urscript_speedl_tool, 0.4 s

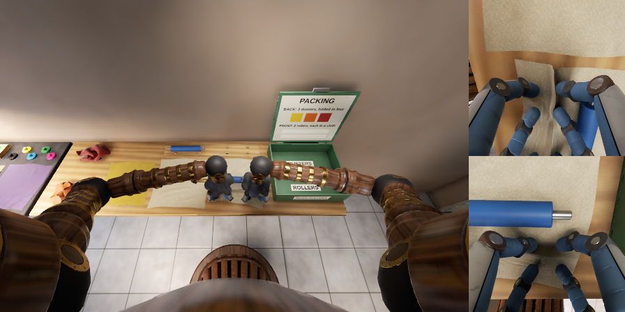R 96 854 350, 0 100 6, 70 4 -71, 48, tips 0 -34 178, 33 0 178, 0 33 178, -33 0 178. L -66 854 354, 0 100 6, -70 -4 71, 43, tips 0 33 178, 29 0 178, 0 -29 178, -29 0 178. Base. Head 0 56. Camera 873, 0 83 56, 100 0 0

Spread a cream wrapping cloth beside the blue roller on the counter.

speedl(in_tool([-0.002, 0.002, 0.001, 0.00, 0.00, 0.00]), a=5) # right
rq_move(203) # right
set_thumb([0.000, 0.002, 0.005]) # right
set_index([0.000, 0.001, 0.008]) # right
set_middle([0.000, 0.000, 0.006]) # right
set_ring([0.000, 0.000, 0.008]) # right
speedl(in_tool([0.003, -0.004, -0.001, 0.00, 0.00, 0.00]), a=5) # left
rq_move(235) # left
set_thumb([0.000, -0.039, -0.015]) # left
set_index([-0.053, 0.000, -0.024]) # left
set_middle([0.000, 0.050, -0.024]) # left
set_ring([0.051, 0.000, -0.023]) # left
set_base([0.000, 0.000, 0.000])
set_head([0.00, 0.00])
